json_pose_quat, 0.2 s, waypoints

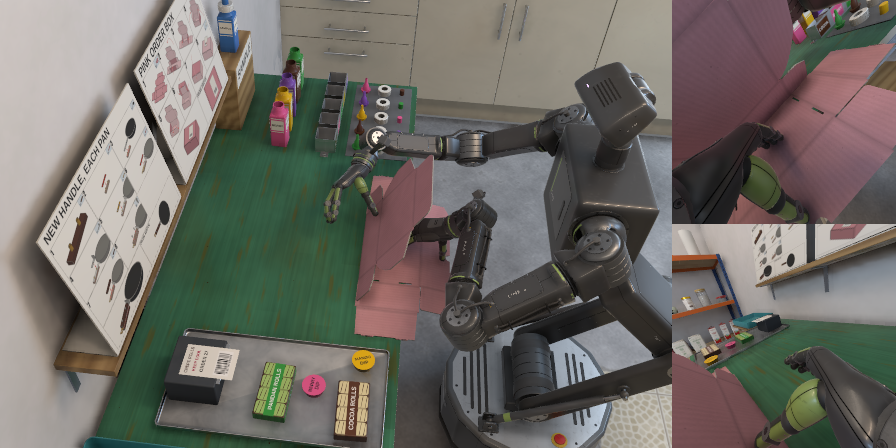R 579 -45 874, -28 76 -59, 87 46 18, 96, tips 19 -13 123, 21 106 124, 4 106 125, -13 107 122, -28 104 102. L 394 -9 809, 12 0 -99, -96 26 -12, 96, tips 15 11 123, 21 -106 124, 4 -108 125, -13 -107 122, -28 -104 102. Base. Camera 496 1230 2160, 7 -69 -72, -99 -12 2
{"right": {"position": [0.579, -0.045, 0.874], "rotation": [0.340, -0.425, -0.784, -0.298], "gripper": 0.096, "thumb": [0.019, -0.013, 0.123], "index": [0.021, 0.106, 0.124], "middle": [0.004, 0.106, 0.125], "ring": [-0.013, 0.107, 0.122], "little": [-0.028, 0.104, 0.102]}, "left": {"position": [0.394, -0.009, 0.809], "rotation": [0.048, -0.607, 0.792, -0.037], "gripper": 0.096, "thumb": [0.015, 0.011, 0.123], "index": [0.021, -0.106, 0.124], "middle": [0.004, -0.108, 0.125], "ring": [-0.013, -0.107, 0.122], "little": [-0.028, -0.104, 0.102]}, "base": [0.000, 0.000, 0.000]}

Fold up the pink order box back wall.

{"right": {"position": [0.617, -0.069, 0.868], "rotation": [0.333, -0.462, -0.776, -0.270], "thumb": [0.018, -0.012, 0.123], "index": [0.021, 0.105, 0.124]}, "left": {"position": [0.393, -0.008, 0.798], "rotation": [0.038, -0.607, 0.794, -0.022], "thumb": [0.014, 0.012, 0.123], "middle": [0.004, -0.106, 0.127]}}
